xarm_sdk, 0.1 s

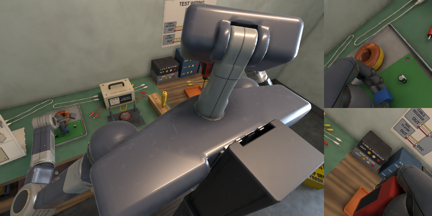R 396 -373 321, 0 0 -100, 100 0 0, 36, tips 16 13 124, 20 64 127, 4 64 126, -13 55 122, -28 56 109. L 555 404 28, 1 -3 -100, -100 0 -1, 16, tips 15 -29 124, 25 -60 126, 6 -60 125, -10 -43 56, -22 -41 51. Base. Camera -118 230 789, 57 -38 -73, -48 -87 8
right.set_servo_cartesian([396.3, -373.1, 320.9, -179.7, 0.1, 90.1])
right.set_gripper_position(317)
right.move_thumb(15.5, 13.0, 124.2)
right.move_index(20.2, 63.9, 126.6)
right.move_middle(4.2, 63.6, 126.4)
right.move_ring(-13.4, 54.9, 121.5)
right.move_little(-27.7, 56.4, 109.3)
left.set_servo_cartesian([554.9, 403.9, 27.7, -179.2, -1.5, -89.9])
left.set_gripper_position(143)
left.move_thumb(15.3, -28.9, 124.3)
left.move_index(24.6, -59.7, 126.2)
left.move_middle(6.3, -60.4, 124.9)
left.move_ring(-10.4, -43.2, 55.7)
left.move_little(-21.9, -41.5, 50.9)
base.move(0.0, 0.0, 0.0)

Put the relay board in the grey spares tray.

right.set_servo_cartesian([396.1, -372.8, 322.0, -179.7, 0.0, 90.1])
right.set_gripper_position(184)
right.move_thumb(18.0, 49.0, 115.2)
right.move_index(19.8, 40.8, 118.1)
right.move_middle(4.9, 50.6, 120.3)
right.move_ring(-13.5, 55.0, 121.5)
left.set_servo_cartesian([554.8, 404.0, 28.2, -179.2, -1.5, -89.9])
left.set_gripper_position(176)
left.move_thumb(15.3, -26.9, 124.3)
left.move_index(24.7, -62.7, 126.2)
left.move_middle(6.3, -63.4, 124.9)
left.move_ring(-10.6, -43.5, 55.5)
left.move_little(-21.3, -41.0, 51.7)
base.move(-0.1, 0.2, 0.0)
